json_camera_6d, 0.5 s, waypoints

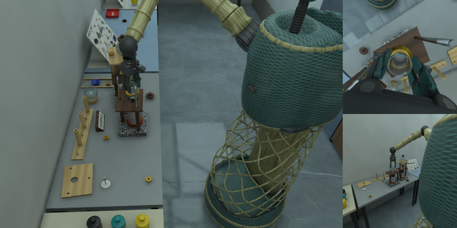R -205 -148 1508, -2 72 69, -67 50 -54, 52. Base. Camera 1972, 2 -72 -69
{"arm": {"position": [-0.205, -0.148, 1.508], "rotation": [0.739, 0.476, -0.477, -0.673, 0.500, -0.544], "gripper": 0.052}, "base": [0.000, 0.000, 0.000]}

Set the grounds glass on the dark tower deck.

{"arm": {"position": [-0.206, -0.127, 1.527], "rotation": [0.739, 0.476, -0.477, -0.673, 0.500, -0.544], "gripper": 0.039}, "base": [0.000, 0.000, 0.000]}
